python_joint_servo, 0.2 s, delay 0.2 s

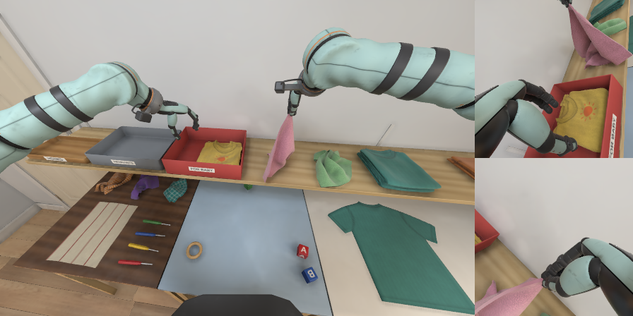R joints 102 63 -74 105 96 -96 102, 532 -161 590, 20 -2 -98, 97 -11 20, 0, tips 12 36 104, 18 41 105, 4 35 103. L joints 76 67 -51 101 113 -72 26, 511 158 533, 9 -10 -99, -68 72 -13, 49, tips 12 -8 105, 18 -70 105, 3 -70 105. Torso joints 411. Base. Head 0 40. Camera 83 0 793, 76 0 -65, 0 -100 0
right.servo_j([1.788, 1.107, -1.299, 1.840, 1.668, -1.667, 1.783])
right.gripper.move(0.000)
right.move_thumb(0.012, 0.036, 0.104)
right.move_index(0.018, 0.041, 0.105)
right.move_middle(0.004, 0.035, 0.103)
left.servo_j([1.326, 1.167, -0.897, 1.767, 1.968, -1.249, 0.448])
left.gripper.move(0.049)
left.move_thumb(0.012, -0.008, 0.105)
left.move_index(0.018, -0.070, 0.105)
left.move_middle(0.003, -0.070, 0.105)
torso.move(0.411)
base.move(0.000, 0.000, 0.000)
head.move(0.000, 0.700)

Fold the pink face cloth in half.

right.servo_j([1.879, 1.137, -1.268, 1.763, 1.839, -1.744, 1.699])
right.move_thumb(0.016, 0.060, 0.090)
right.move_index(0.015, 0.021, 0.094)
right.move_middle(0.004, 0.030, 0.100)
left.gripper.move(0.050)
left.move_middle(0.003, -0.071, 0.105)
head.move(0.002, 0.699)
